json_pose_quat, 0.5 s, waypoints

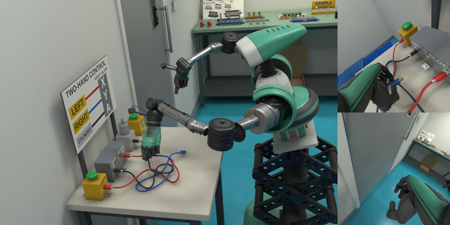R 586 -209 97, 25 5 -97, 18 -98 0, 14, tips 17 27 107, 17 68 108, 7 43 74, -10 40 66, -21 39 60. L 570 378 61, 7 -10 -99, -3 -99 10, 1, tips 18 -36 105, 18 -58 108, 6 -45 63, -10 -43 55, -22 -42 51. Base. Camera 84 1609 892, 26 -86 -43, -96 -24 -12
{"right": {"position": [0.586, -0.209, 0.097], "rotation": [0.013, -0.988, -0.089, -0.128], "gripper": 0.014, "thumb": [0.017, 0.027, 0.107], "index": [0.017, 0.068, 0.108], "middle": [0.007, 0.043, 0.074], "ring": [-0.010, 0.040, 0.066], "little": [-0.021, 0.039, 0.060]}, "left": {"position": [0.570, 0.378, 0.061], "rotation": [0.052, 0.998, -0.012, 0.035], "gripper": 0.001, "thumb": [0.018, -0.036, 0.105], "index": [0.018, -0.058, 0.108], "middle": [0.006, -0.045, 0.063], "ring": [-0.010, -0.043, 0.055], "little": [-0.022, -0.042, 0.051]}, "base": [0.000, 0.000, 0.000]}

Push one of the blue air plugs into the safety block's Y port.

{"right": {"position": [0.586, -0.209, 0.098], "index": [0.017, 0.067, 0.108], "middle": [0.007, 0.043, 0.075], "ring": [-0.010, 0.040, 0.065], "little": [-0.022, 0.039, 0.059]}, "left": {"position": [0.573, 0.387, 0.058], "rotation": [0.051, 0.998, 0.021, 0.036], "gripper": 0.000, "thumb": [0.021, -0.058, 0.090], "index": [0.024, -0.033, 0.087], "middle": [0.006, -0.044, 0.063], "ring": [-0.010, -0.042, 0.056], "little": [-0.021, -0.042, 0.051]}}
